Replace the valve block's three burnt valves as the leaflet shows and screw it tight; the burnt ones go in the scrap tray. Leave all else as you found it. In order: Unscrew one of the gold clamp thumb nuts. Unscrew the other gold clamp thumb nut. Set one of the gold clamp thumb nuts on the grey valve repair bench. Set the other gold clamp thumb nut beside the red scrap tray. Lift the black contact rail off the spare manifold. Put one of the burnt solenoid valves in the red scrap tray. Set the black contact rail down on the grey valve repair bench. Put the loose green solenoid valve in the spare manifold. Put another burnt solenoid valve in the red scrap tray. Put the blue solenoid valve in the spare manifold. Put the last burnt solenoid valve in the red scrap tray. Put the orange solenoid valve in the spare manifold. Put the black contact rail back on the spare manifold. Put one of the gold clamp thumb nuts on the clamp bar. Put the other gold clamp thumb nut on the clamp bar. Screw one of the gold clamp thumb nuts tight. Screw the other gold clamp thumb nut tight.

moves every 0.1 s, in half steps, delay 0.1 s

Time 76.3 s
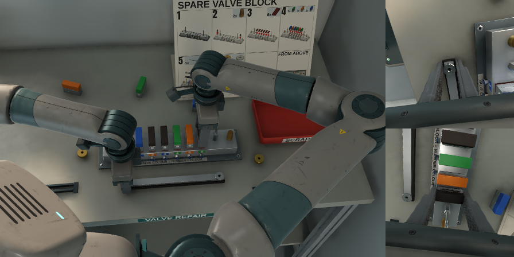C556 R519747407500600500490500599053e591665364 L470762376500600500489500599025e386690386

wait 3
R499494498
R499482498
R499464498
R499434498
R500408497
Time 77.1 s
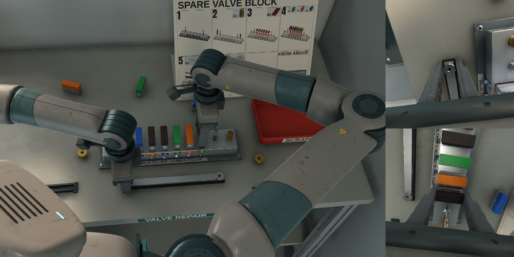C556 R519745407500600500490500599053e591665364 L470762376500600500489500599025e386690386

R504390499
R517388504e505456485
R543406513e515464474
R575432526
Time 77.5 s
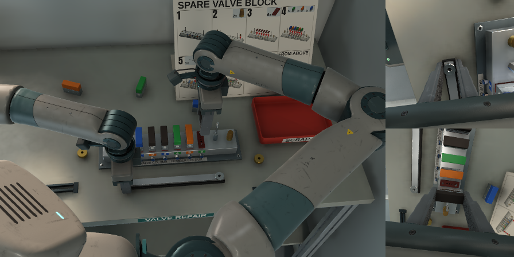C556 R520730408500600500490500599053e592659362 L470762376500600500489500599025e386690386

R610468537
R635500545
R651534551
R655558552
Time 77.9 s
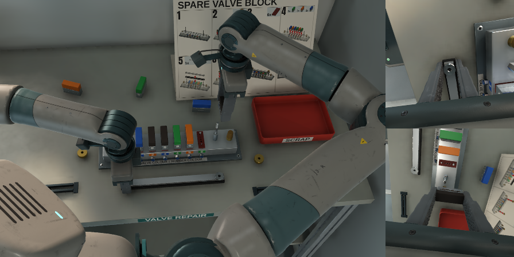C556 R535722413499600499490500599053e597658355 L470762376500600500489500599025e386690386

R656574554e527536464
R656584554e519530473
R659588554
R655588552
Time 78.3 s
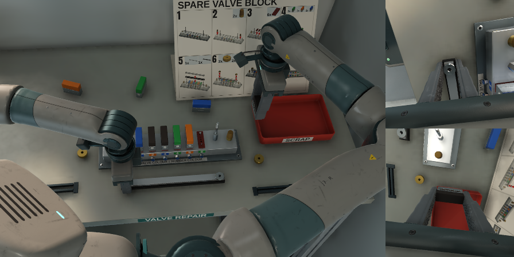C556 R560733422499600499490501599053e602664348 L470762376500600500489500599025e386690386

R644588549
R622584541
R588574530
R555560519
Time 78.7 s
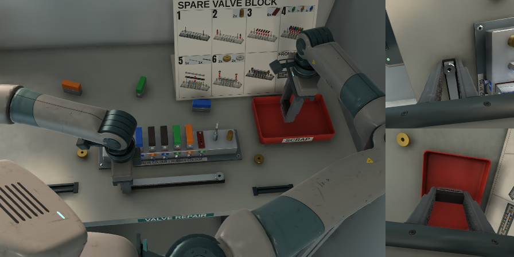C556 R583748430499600499490501599053e603669348 L470762376500600500489500599025e386690386

R526542509
R510526502
R500512500
hold
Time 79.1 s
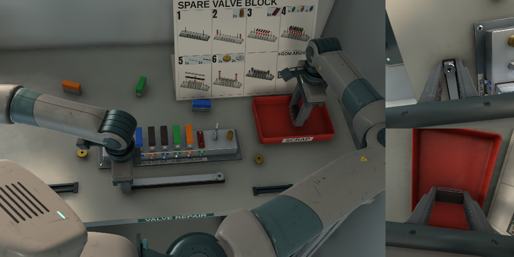C556 R591756433500600500490500599053e602672350 L470762376500600500489500599025e386690386

hold
hold
R499498498500500500517
hold
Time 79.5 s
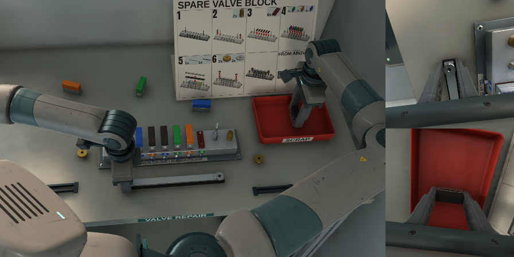C556 R591757433500600500490500599053e602672350 L470762376500600500489500599025e386690386

hold
hold
R499494498
R497488497
R497476497
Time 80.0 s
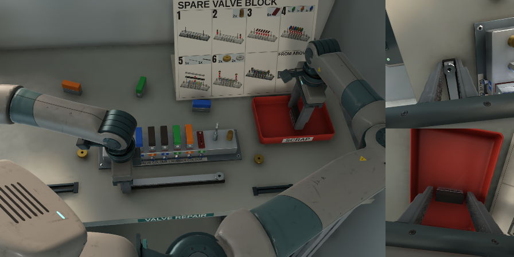C556 R591757433500600500490500599070e602672350 L470762376500600500489500599025e386690386

R497460497
R496444498
R483434501502502499500
R460428505500504500500e490474513
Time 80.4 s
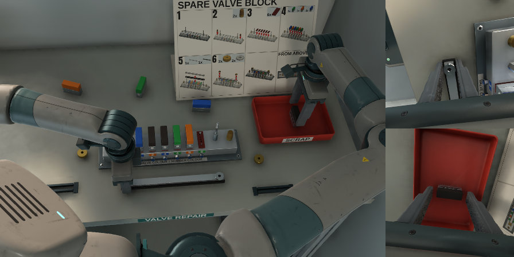C556 R591751433500600500490500599070e602671349 L470762376500600500489500599025e386690386

R424428512500506500500e481470530
R389426521500508500500e469466544
R363426527500510500500e458468559
R349426529500512500500e449464567
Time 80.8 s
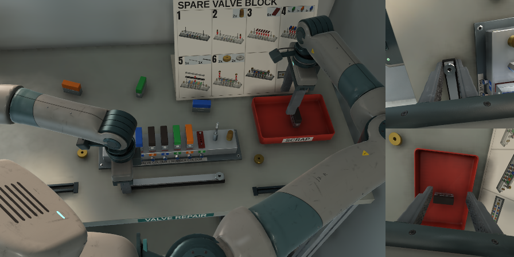C556 R579740436500600500493500600070e601667352 L470762376500600500489500599025e386690386

R342426530500514500500
R340428528500514500500
R339426529500514500500
R339428529498514501500
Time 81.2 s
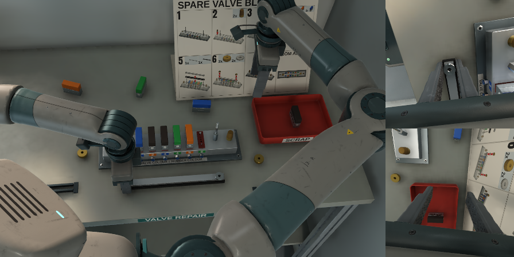C556 R554729441500600500501500600070e592661362 L470762376500600500489500599025e386690386

R339432529498514501500e409456578
R339440529500514500500
R339456529500514500500
R339478529501512502500
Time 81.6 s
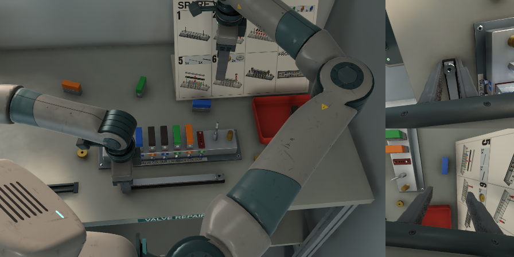C556 R528718446501600500509500600070e579654375 L470762376500600500489500599025e386690386

R339508529501512502500
R339540529501512502500
R337574531501514502500e376530571
R342598530500514500500
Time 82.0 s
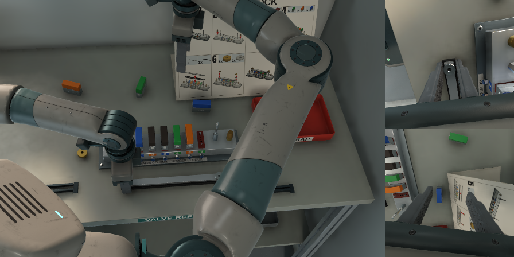C556 R502720451500600500516500599070e561652386 L470762376500600500489500599025e386690386

R355612526501512502500
R375612522503510500500
R411600515
R444582508503504500500
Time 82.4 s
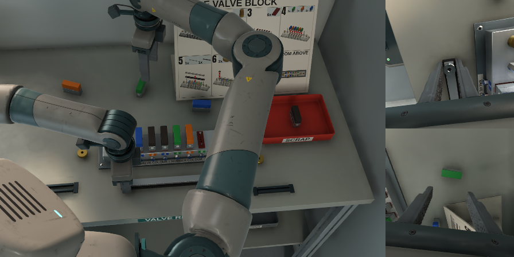C556 R479738456500600499523501597070e542659396 L470762376500600500490500599025e386690386

R473558505
R487538500
R496518498
hold
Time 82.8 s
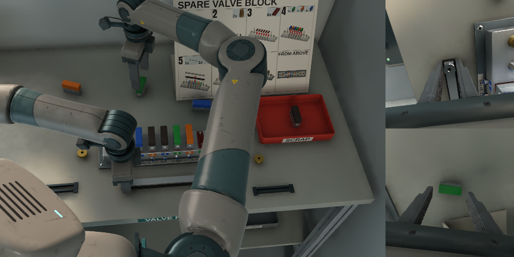C556 R474747457500600500524500597070e535666398 L470762376500600500489500599025e386690386

hold
hold
R499510498
R499522498
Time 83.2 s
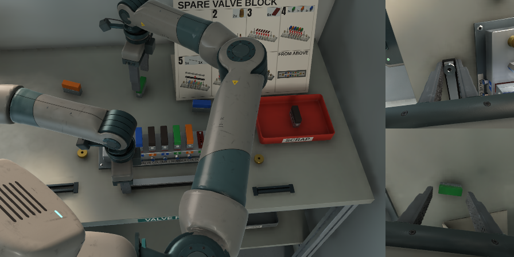C556 R474748457500600500524500597070e535666398 L470762376500600500489500599025e386690386

R499540498
R500548500
R500546500
R499534498
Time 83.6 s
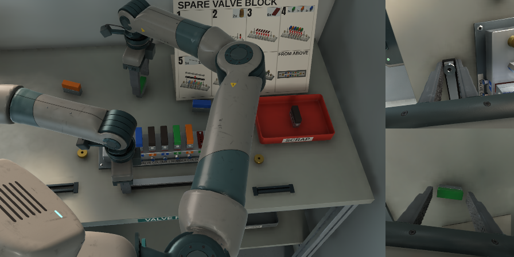C556 R474755457500600500524500597070e535670399 L470762376500600500489500599025e386690386

R499518498500500500500
hold
hold
hold
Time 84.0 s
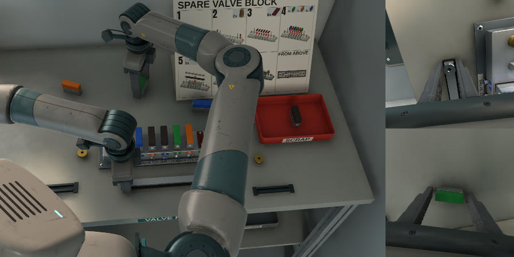C556 R474758457500600500524500597070e534672399 L470762376500600500489500599025e386690386

hold
R497498497500500500474 L499500498500500500540
L499500498500500500540
L497500497500500500526
hold
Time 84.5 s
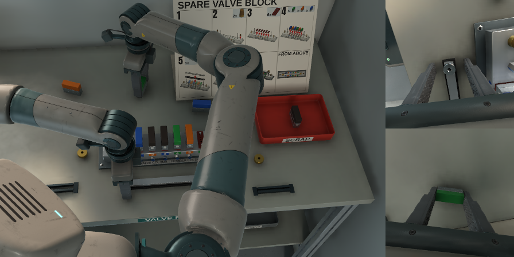C556 R474758457500600500524500597053e534672399 L470762376500600500489500599065e386690386

hold
L499498498
L499494498
L499486498
R500492497 L499470498
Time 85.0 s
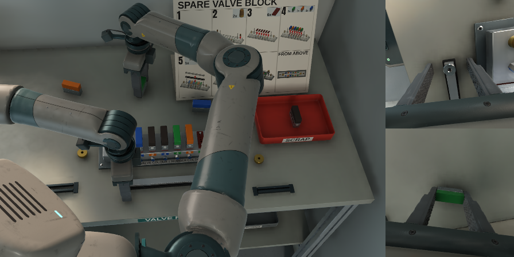C556 R474758457500600500524500597053e534672399 L470762376500600500489500599069e386690386

R500484497 L499452498
R508464488500498500500 L490436495
R521442472500496500500 L477426488
R543422448500490500500e567448477 L447420477
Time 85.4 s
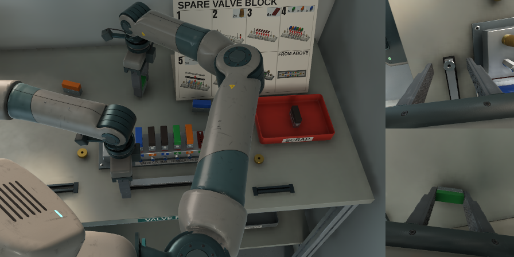C556 R475757457500600500523500597053e535671399 L470756376500600500489500599069e386686387

R568410419500484500500 L411418463
R589406395500480500500 L380420452
R604404378497476500500 L364424445
R611408371497476500500 L375434449
